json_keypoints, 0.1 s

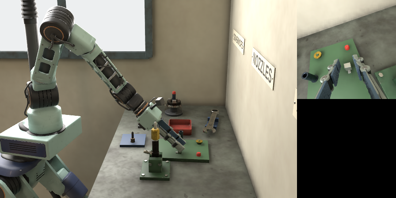R 555 62 53, 73 8 -68, 12 -99 1, 37. Base. Camera 820 -1170 640, -28 91 -31, 96 29 -1
{"arm": {"points": [467.7, 52.8, 134.5, 551.9, 90.5, 52.7, 558.5, 33.6, 53.3]}, "base": [0.0, 0.0, 0.000]}

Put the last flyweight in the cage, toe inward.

{"arm": {"points": [467.6, 52.7, 134.7, 554.0, 72.0, 53.0, 556.3, 51.9, 53.2]}, "base": [0.1, 0.1, 0.000]}
